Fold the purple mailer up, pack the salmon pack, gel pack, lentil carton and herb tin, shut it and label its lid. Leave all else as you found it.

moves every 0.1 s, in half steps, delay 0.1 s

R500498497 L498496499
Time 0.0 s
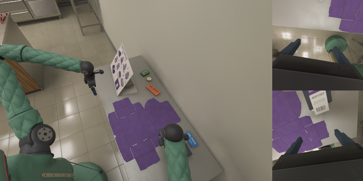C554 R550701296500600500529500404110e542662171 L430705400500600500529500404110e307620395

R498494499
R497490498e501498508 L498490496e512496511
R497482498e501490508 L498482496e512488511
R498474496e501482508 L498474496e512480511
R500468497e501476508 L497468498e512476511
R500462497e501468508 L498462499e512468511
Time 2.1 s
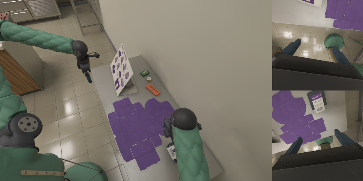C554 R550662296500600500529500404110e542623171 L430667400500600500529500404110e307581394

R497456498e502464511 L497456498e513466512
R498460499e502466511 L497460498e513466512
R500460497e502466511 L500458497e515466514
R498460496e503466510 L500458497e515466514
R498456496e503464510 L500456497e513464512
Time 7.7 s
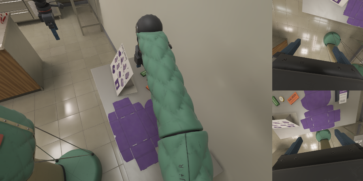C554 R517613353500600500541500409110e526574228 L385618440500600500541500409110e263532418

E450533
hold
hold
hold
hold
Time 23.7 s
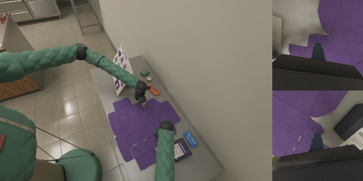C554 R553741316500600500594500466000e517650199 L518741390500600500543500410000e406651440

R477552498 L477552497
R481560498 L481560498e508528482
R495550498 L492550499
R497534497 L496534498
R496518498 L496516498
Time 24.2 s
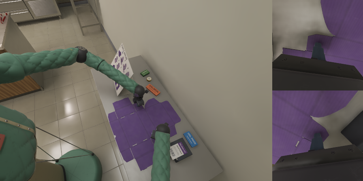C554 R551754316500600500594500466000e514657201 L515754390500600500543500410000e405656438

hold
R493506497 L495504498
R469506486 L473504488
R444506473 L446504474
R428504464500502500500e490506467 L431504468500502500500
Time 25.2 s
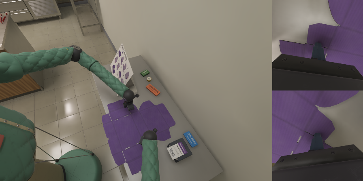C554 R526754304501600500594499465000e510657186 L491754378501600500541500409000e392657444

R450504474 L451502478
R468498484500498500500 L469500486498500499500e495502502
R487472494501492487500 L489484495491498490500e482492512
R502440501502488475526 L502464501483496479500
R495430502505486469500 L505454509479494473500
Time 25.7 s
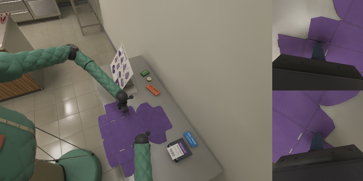C554 R521746301513599502595488471000e509655180 L487749376511599492543488410000e384656448

R477442498506484467500 L499460513479494473500
R457460490504484467500 L491470520479496473500
R441476485504484467500e493502486 L486478527479496473500
R431488483504484467500e490512489 L477488533477494472500
R427494481506486467500e485522489 L475492537478494471500
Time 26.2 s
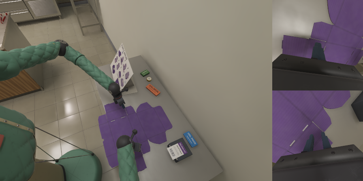C554 R507738298542590511590460484026e508654173 L483744383536590475540460418000e362653455

R421496481506484467500e483528490 L472496538480496471500
R419496480504484467500e483530495 L474494534481496474500
R424496480503484469500 L483496519488498484500
R422496479505484469500 L493498506
R423498477506484467500e479536502
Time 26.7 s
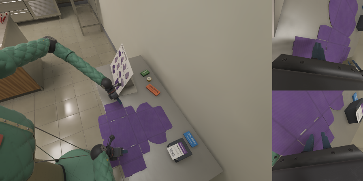C554 R488737293562575522578437493026e502662170 L479743389550580466535446424000e347650458

R425496478504486467500e483536508
R424494480504486467500e480540511
R421494481506484467500e478540510
R419496480506484467500e479540513
R422496479504484467500e465548500
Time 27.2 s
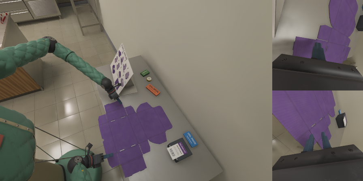C554 R467736288578552535556417500026e496673172 L479743389550580466535446424000e346650458

R426496478504484467500e444556478
R428500479506484467500e428560464
R436510483506484466500e426554461
R447522486505484465500e443542475
R465538489504484467500e463528490
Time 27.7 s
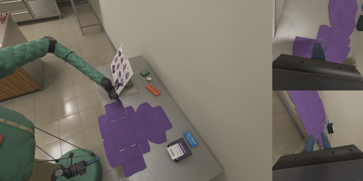C554 R449738283584524549527404502026e479688164 L479743389550580466535446424000e347650458

R481554494506484467500e464526488
R495566498506484467500e472524499
R501570498504486471500e488520517
R501542498501492483500
R501514498501496494500
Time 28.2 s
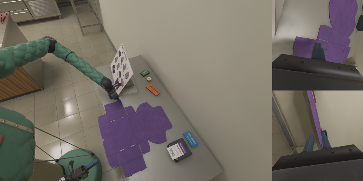C554 R447754283580500560501400500026e473694165 L479743389550580466535446424000e347650458

hold
hold
R518498514500504500500
R535500531500506500500
R543498536500506500500e517504527
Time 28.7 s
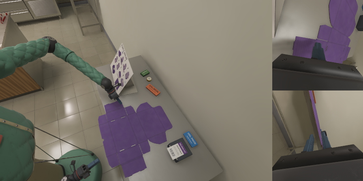C554 R451754286581500558500400500026e473694167 L479743389550580466535446424000e347650458

R542498534500504500500e519500526
R545498533e520496524
R545498531500502500500e519494521
R544498528e520492520
R543498527e520492520
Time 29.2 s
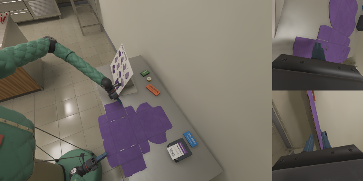C554 R463754296583500556500400500026e478694173 L479743389550580466535446424000e347650458

R526498516
hold
hold
R497498497500500500474
hold
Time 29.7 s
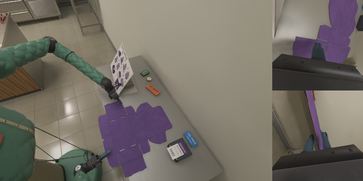C554 R466754298583500556500400500026e479693175 L479743389550580466535446424000e347650458

hold
hold
hold
hold
R499498497498500504500
R490494489494498515500
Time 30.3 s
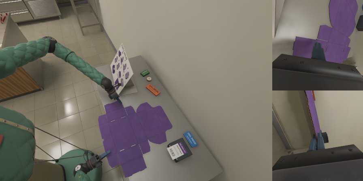C554 R466754298583500556500400500003e479693175 L479743389550580466535446424000e347650458

R480490480489496526500
R475486473487494529500
R476486476488494532500e515464465
R487486485485496533500e521464477
R497488497485498533500e524466484
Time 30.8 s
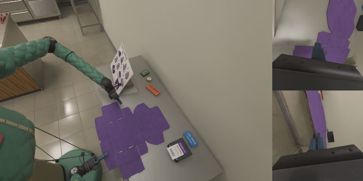C554 R461751294577525558524403511003e482685166 L479743389550580466535446424000e347650458

R502492501485500535500e523468488
R504494502485500535500e525468493
R506494501485500533500
R506498501485500533500
R507502499485500535500
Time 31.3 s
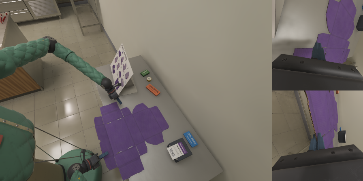C554 R462749294566554553550416523003e487678163 L479743389550580466535446424000e347650458

R508504501484500537500e534462506
R510506502484500537500e538460512
R510504502483500534500
R512506503483500534500
R512506503485500533500
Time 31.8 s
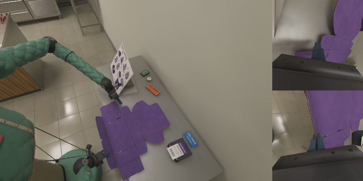C554 R464749295545577544572439533003e495668164 L479743389550580466535446424000e347650458

R509506500491500520500
R505504498
hold
hold
hold
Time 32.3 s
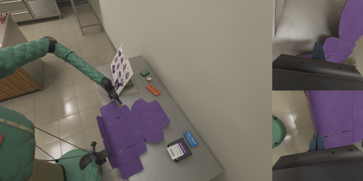C554 R465749295536584540578450536003e497666165 L479743389550580466535446424000e347650458

L508512492
L517528486
L521534483
L518530484500498500500
L511514485
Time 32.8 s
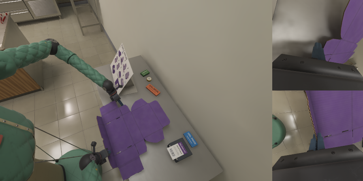C554 R465749295536584540578450536003e497666165 L483749387550580466535446424000e351655455

L502492486502500501500
L496464485506508496500
L492442483510516493500e504474511
L492434474512520492500e510470513
L496438463515524491500
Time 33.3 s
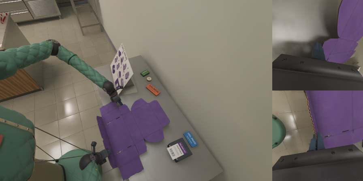C554 R465749295536584540579450536003e497666165 L483741383550580466525449418000e352651457

L502448455517528492500
L508452451520530494500
L512464448521528496500
L517476446521528498500
L519488447522530499500
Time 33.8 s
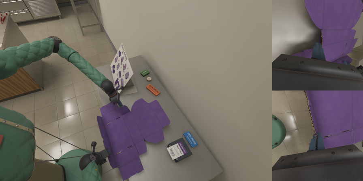C554 R465749295536584540579450536003e497666165 L485730371546583468502463407000e361649457

L521496448522530499500e575504483
L522506451522528499500e576504481
L524516456522528499500
L523528462522530501500
L522534470522530501500
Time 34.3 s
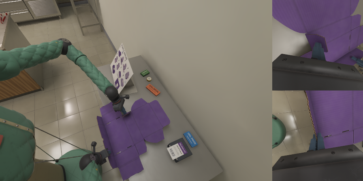C554 R465749295536584540579450536003e497666165 L491733359538589475475483405000e380651452

L516538479521530503500
L513536486521530503500
L511532494520530504500
L503522497519530506540
L487472494517526505540e537468496
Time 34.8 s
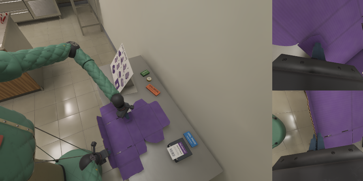C554 R465748295536584540579450536003e497666165 L496743355529594482449500414000e394651447

L466430492515522505540e519450513
L432440490514520504540e494460519
L401470487513520506525e476478520
R502504501 L387492488511518505500e466492518
L387500489511518505500e464496517
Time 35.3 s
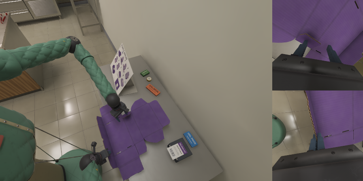C554 R465749295536585540578450536003e497666165 L479733352522597490432508427066e390642452

L388504490511518505500e466498513
L387504489511518505500e467498511
L387504488511518505500
L387504488513518506500
L389502488511518505500
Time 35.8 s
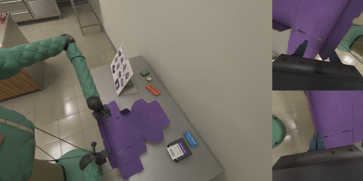C554 R465749295536584540579450536003e497666165 L449734349517598497420512441066e379643455

L391504489511518505500e473504506
L389506488511518505500e479504504
L398512488513518501500
L436542496516512489500
L479572502518504475500
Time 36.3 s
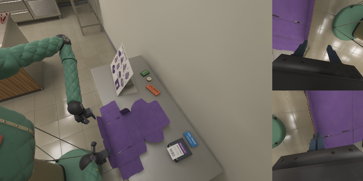C554 R465749295536584540579450536003e497666165 L420739346518598508411520458066e371648455

L516576509516502468500
L538564517515500465500e502542481
L553534523513500471500
L561508525510500476500
L562484512506500485500
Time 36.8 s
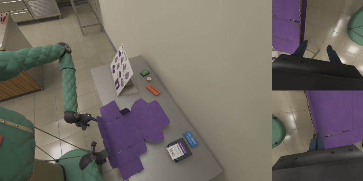C554 R465749295536585539579450536003e497666165 L429753351542589519419546463066e371658451

L564472498e544488495
L564472474e564496484
L557480455499500502460e571510472
L544490439499500502460e570526461
L532498433500500500460e568532456
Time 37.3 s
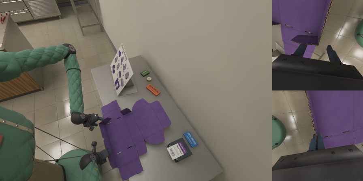C554 R466749295536585539579450535003e497666165 L444747346546586521422550464054e385660446

L519504443500500500468
L511504455
L512504457491506496500
L519504452482512492500
L521504448478514490500
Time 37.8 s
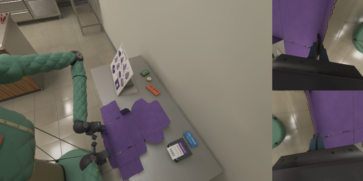C554 R466749295536585540579450536003e497665164 L450749332548586516422550464012e393666439

L525504443476516490500e507504494
L527504438474516489500e510504493
L527504440476516490490
L514502458485512495500
L503500488494504499489
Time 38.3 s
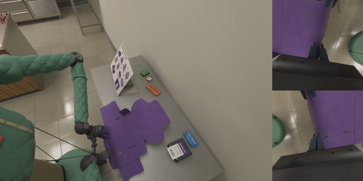C554 R466749295536585539579450536003e497666165 L457751318556582493421550464009e394668437

hold
hold
hold
hold
hold
